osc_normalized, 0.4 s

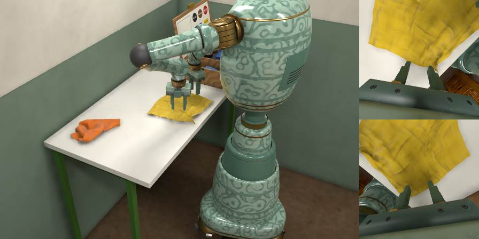R 323 70 70, -1 -1 -100, 98 -22 -1, 45. L 270 241 72, 0 0 -100, -81 -59 0, 45. Base. Camera -801 1359 1075, 57 -59 -57, -72 -69 0

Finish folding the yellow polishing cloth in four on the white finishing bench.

[0.118, 0.026, 0.022, 0.007, -0.009, 0.438, 0.18, 0.118, 0.024, 0.025, -0.003, -0.007, -0.328, 0.19, 0.000, 0.000, 0.000]
